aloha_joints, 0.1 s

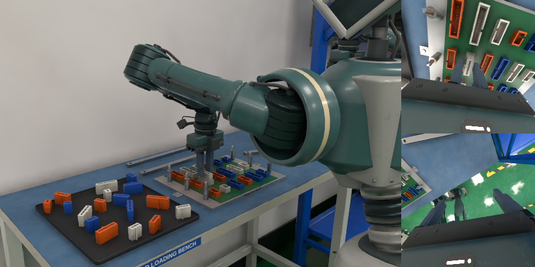R joints 120 74 -92 111 -72 112 -132, 363 -357 272, -1 0 -100, -12 -99 0, 110. L joints 107 30 -123 102 -80 64 76, 451 132 47, 1 0 -100, 19 -98 0, 23. Torso joints 335. Base. Camera -439 720 483, 81 -52 -29, -54 -84 1
[1.873, 0.528, -2.141, 1.784, -1.389, 1.115, 1.329, 0.21, 2.099, 1.289, -1.608, 1.937, -1.248, 1.957, -2.308, 1.00, 0.335, 0.000, 0.000, 0.000]

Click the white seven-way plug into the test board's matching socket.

[1.903, 0.527, -2.147, 1.792, -1.363, 1.121, 1.325, 0.29, 2.099, 1.291, -1.609, 1.939, -1.249, 1.956, -2.308, 1.00, 0.335, 0.000, 0.000, 0.000]
